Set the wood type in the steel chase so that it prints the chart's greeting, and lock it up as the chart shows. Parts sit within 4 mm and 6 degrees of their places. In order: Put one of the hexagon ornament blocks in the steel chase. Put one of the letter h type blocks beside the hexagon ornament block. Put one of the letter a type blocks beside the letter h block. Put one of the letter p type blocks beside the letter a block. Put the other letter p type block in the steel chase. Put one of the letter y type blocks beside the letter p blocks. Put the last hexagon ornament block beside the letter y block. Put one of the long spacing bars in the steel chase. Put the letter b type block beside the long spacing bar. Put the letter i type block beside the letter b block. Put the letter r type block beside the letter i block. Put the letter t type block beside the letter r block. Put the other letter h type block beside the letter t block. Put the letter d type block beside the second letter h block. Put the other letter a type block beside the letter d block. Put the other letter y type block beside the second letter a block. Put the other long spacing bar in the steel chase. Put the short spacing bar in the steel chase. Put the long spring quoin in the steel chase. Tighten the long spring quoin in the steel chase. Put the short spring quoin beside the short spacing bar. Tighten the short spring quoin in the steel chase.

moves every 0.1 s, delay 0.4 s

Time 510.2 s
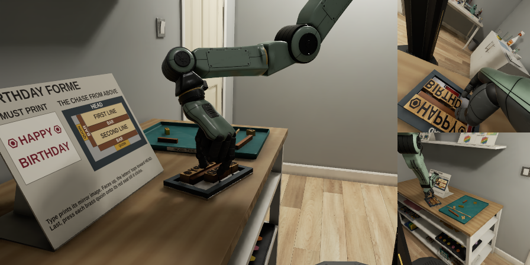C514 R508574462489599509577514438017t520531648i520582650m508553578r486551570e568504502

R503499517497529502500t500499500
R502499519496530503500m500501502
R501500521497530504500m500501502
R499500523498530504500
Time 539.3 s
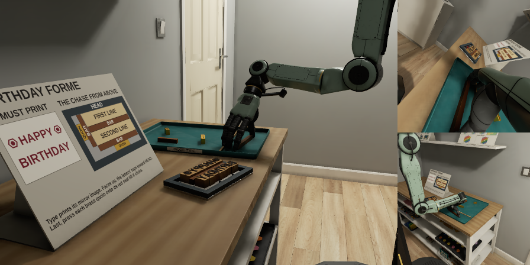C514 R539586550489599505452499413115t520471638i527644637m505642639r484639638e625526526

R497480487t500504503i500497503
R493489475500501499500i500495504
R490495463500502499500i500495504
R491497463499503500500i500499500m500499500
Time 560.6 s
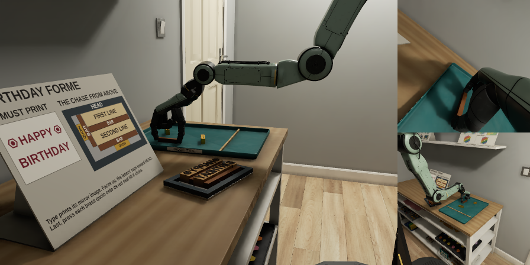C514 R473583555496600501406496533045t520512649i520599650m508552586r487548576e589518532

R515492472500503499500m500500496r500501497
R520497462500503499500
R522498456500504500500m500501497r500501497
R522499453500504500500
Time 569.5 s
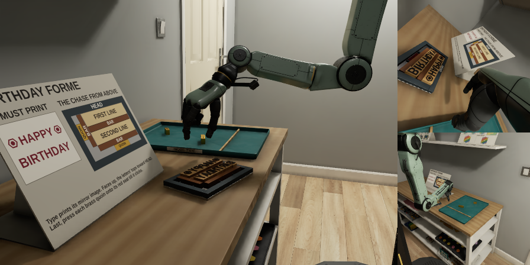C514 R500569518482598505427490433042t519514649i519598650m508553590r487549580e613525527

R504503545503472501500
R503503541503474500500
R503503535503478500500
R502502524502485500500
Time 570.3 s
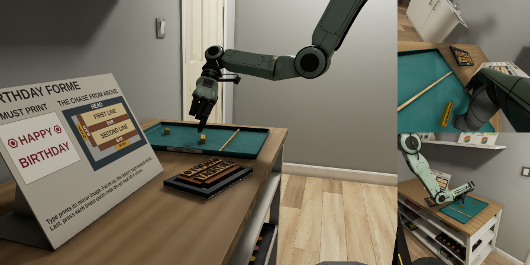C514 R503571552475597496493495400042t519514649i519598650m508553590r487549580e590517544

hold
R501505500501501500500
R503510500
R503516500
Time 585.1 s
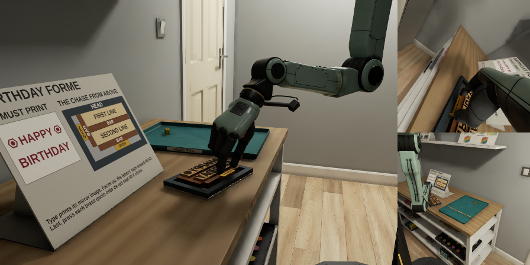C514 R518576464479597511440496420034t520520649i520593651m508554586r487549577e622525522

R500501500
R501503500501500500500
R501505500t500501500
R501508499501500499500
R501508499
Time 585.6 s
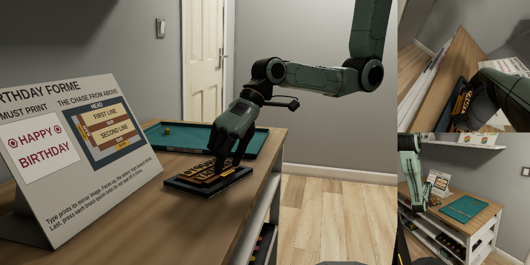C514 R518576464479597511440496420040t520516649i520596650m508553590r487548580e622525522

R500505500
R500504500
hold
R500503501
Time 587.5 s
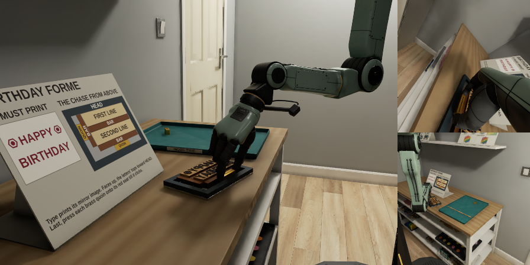C514 R519579464480597513440498420033t519519648i520590650m508553588r487549578e622525522

R500500500t501511499i501489499m500500496r500501497
R500499500t500506499i500493499
R500498500i500494499m500500501r500501500
hold
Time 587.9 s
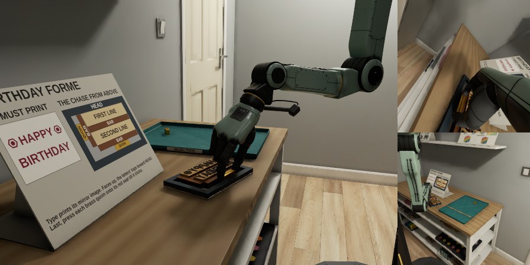C514 R519579464479597513440498420031t519521648i520589650m508553582r487549573e622525522

R501499501m500500503r500500502
Rt501507500i501495500m500500502r500500502
R500501500i501495499m500500502
Rt501506500i501494499
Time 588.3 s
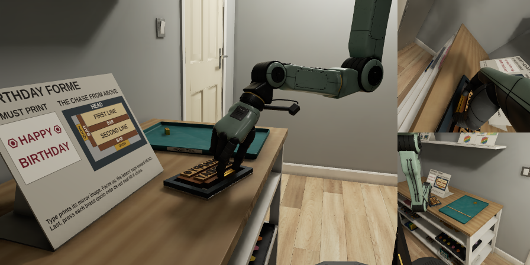C514 R519578463479597513440498420029t519522648i519587650m508553581r487550572e622525522

Rt501504499i501496499m500500501r500499501
Rt501498500i500504501m500500503r500499503
Rt500491501i499512501r500499505
Rt500489501i499514501m500500503r500499505
Rt500489500i499514500m500500503r500500503
Rt500495500i500505500m500500503
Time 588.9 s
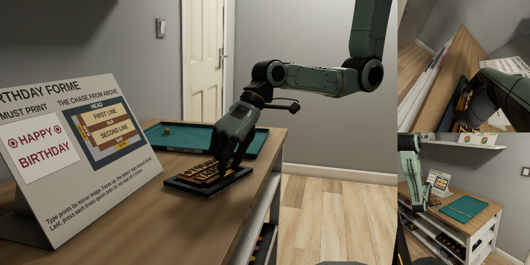C514 R519578464479597513440498420023t519526648i520583649m508552584r487549574e622525522

hold
hold
Rt500501500
hold
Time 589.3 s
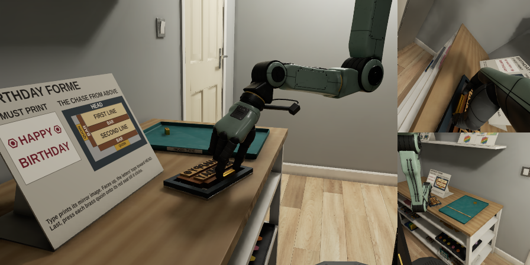C514 R519579464479597513440498420041t519515649i519598650m508552588r487548580e622525522

R500501500
R500503500
R500504500
R500504500
R500505500
hold
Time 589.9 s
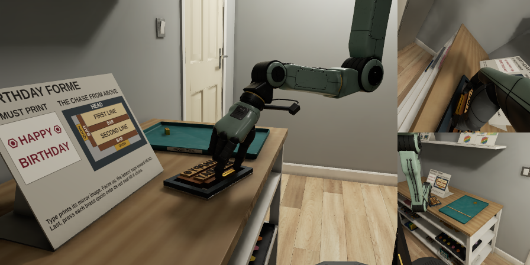C514 R519579464479597513440498420042t519515649i519598650m508552589r487549580e622525522

Rt501501500
R499501501500500500500
hold
R500500500
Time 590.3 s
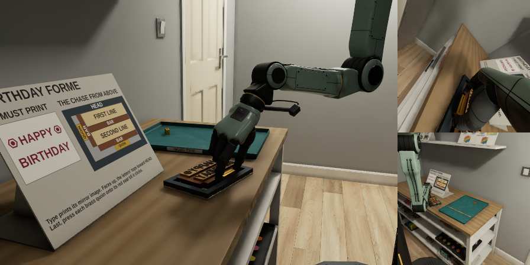C514 R519580463480597513440498420042t519514649i519598650m508552589r487549580e622525522

Rt500503500i500497500
Rt500505500i500495500
hold
Ri500495500
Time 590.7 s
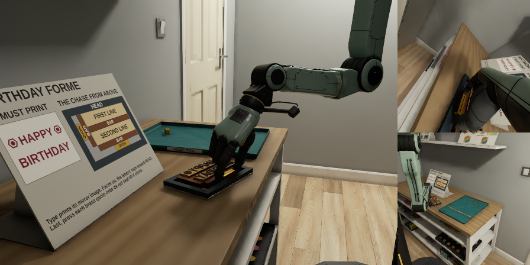C514 R519581464480597513440499420041t520515649i519598650m508552589r487549580e621525522

Rt500504500i500495500
Rt500504500i500495500
Rt500504500i500499500
Ri500495499
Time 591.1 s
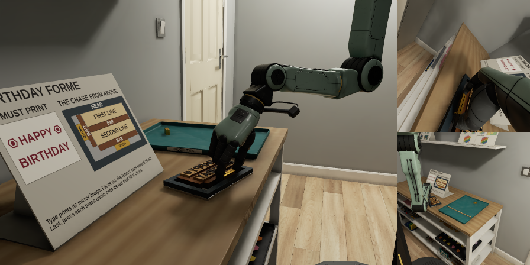C514 R519580464480597513440499420036t520518649i520594650m508552589r487549580e622525522

Rt501512499i502487498m500500497r500500497
Rt501520497i503479496m500500496r500500496
Rt501522496i503478496
Rt501523495i503477495m500500496r500500497
R500499500m500500496r500500497
R500498500t501522496m500500496r500500497
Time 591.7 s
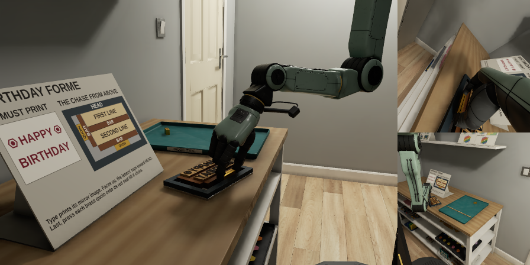C514 R519580464480597513440499420033t520519649i519590650m508552589r487549579e622525522

R500497500m500500496r500501497
Rm500500496r500501497
hold
Rm500501497r500501497
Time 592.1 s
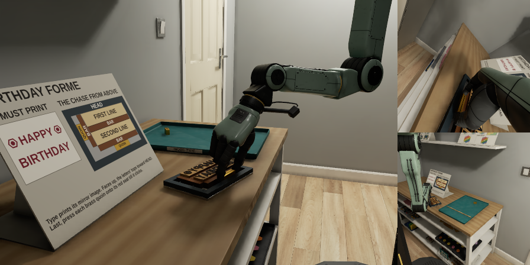C514 R519580464480597513440499420031t520521649i520590650m508552583r487549574e622525522

hold
Rt500511498i501488498m500500499r500500499
Rt500501500i500500501m500499502r500499502
Rt500499500i500501500m500499502
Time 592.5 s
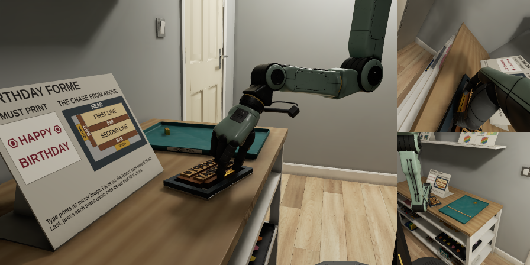C514 R519580464480597513440499420031t520520649i520589650m508552578r487550571e622525522

hold
Rt500499500i500501499
hold
Rt500496500i500504500
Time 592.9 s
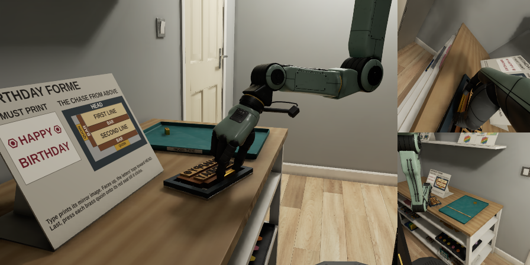C514 R519580464480597513440498420033t520519649i520591651m508553578r487550570e622525522

hold
hold
Rt499500500m500500504r500500503
R500498500t500501500m500500507r500499506
R500493500m500500507r500499506
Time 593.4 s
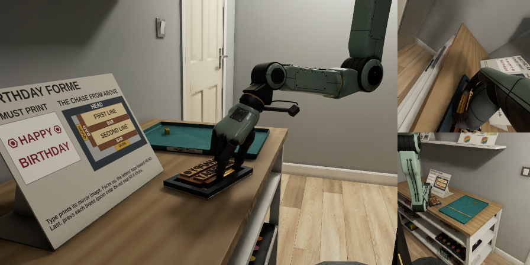C514 R519580464480597513440498420038t520516649i520594650m508552579r487549571e622525522

R500485501t500501500m500500505
R499478502500501499500m500500503r500500502
R497479508500505499500t499501500m500500503r500500502
R493487517500509499500r500500502
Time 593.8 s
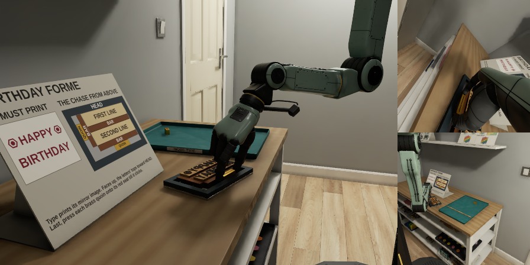C514 R519579464480597513440498420039t520515649i520595650m508552584r487549575e621525522

R489495527499514499500
R485498537499519499500i499500500
R482498543499523499500
R481498546498525499500m500500501
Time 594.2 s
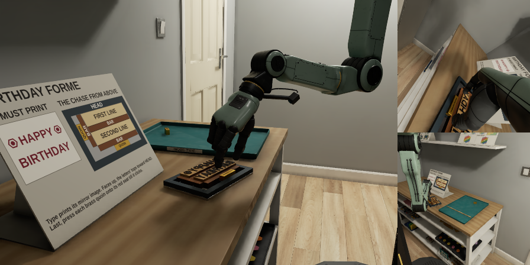C514 R518571465481597514437499422039t520516649i520595650m508552588r487548578e621525521

R481498547498525499500
R480498548498525500500
R480499548499526500500
R481499548499526500500
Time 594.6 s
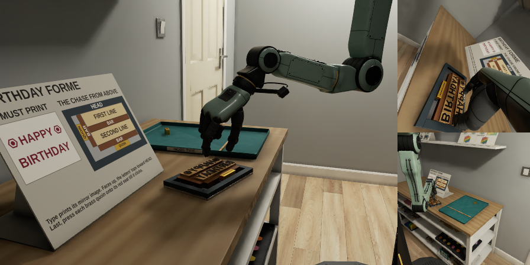C514 R512570481487598516418499442038t519516649i519595650m508552589r487548579e622525522

R481499548498525500500
R481500549498525501500
R481500549499526501500
R481500548499526501500
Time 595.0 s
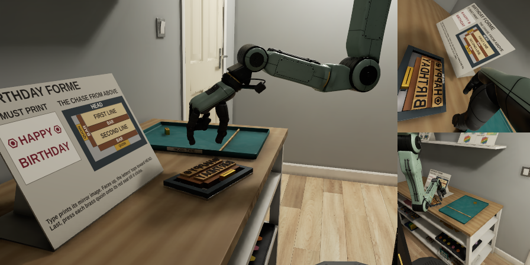C514 R504569502495599515402498478038t519516649i519595650m508552590r487548579e619525522

R481500548499525501500
R482501548499525502500
R481501549499526502500
R481502549499526502500
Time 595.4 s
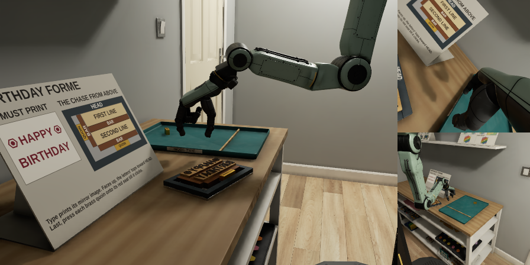C514 R495569526500599512402498522038t519516649i519595650m508552590r487548579e609524523

R481502549499525502500
R482502548500525502500
R482501548500525503500
R482502548500525503500
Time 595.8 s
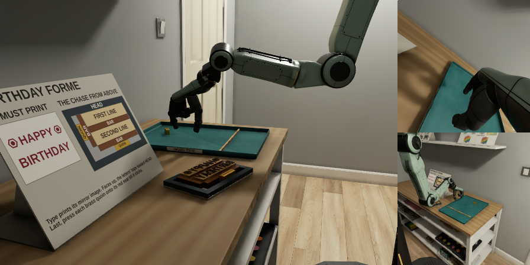C514 R487570548502600508418497558038t519516649i519595650m508552590r487548579e597521526

R483502545500524503500
R485501539501521502500
R488501530501516502500
R492500519501510501500
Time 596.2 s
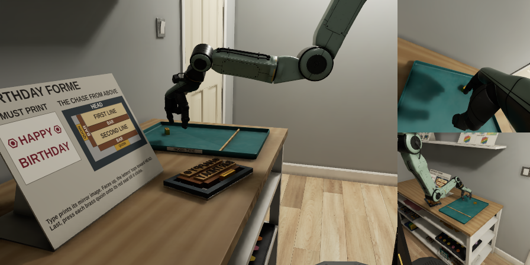C514 R480571569501600505446497584038t519516649i519595650m508552590r487548579e582515531

R496500510501505501500
hold
R500500500500501500500
hold
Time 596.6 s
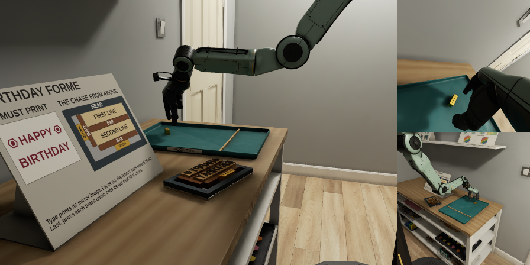C514 R474572584499600504471496596038t519516649i519595650m508552590r487548579e572509536

hold
hold
R498501500t500501500i500498500
R496503500t500505500i500495500
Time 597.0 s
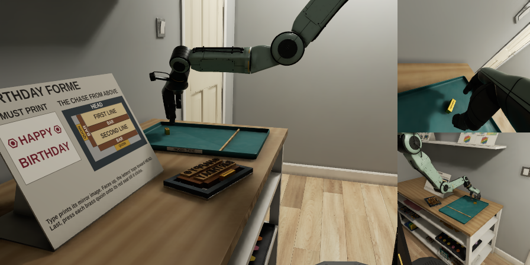C514 R473572586499600504476496597038t519516649i519595650m508552590r487548579e569507537

R495506499i500495500
R495510498500499500500t500505500i500494500
R494510499t500504500
R496510499t500502500
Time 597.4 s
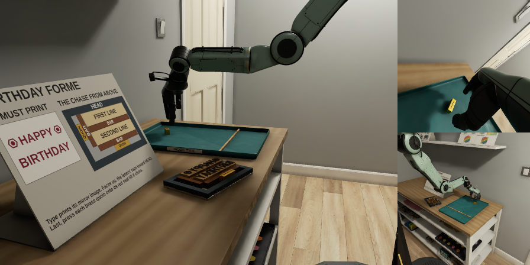C514 R473572586499600504476495597038t519517649i519594650m508552590r487548579e568506537

R498512499t501509499i502491499m500500497r500500498
R500512500t500501500i500499500m499500500r500500501
R500508500500500501500i500501500r500500501
R500506500m500500502
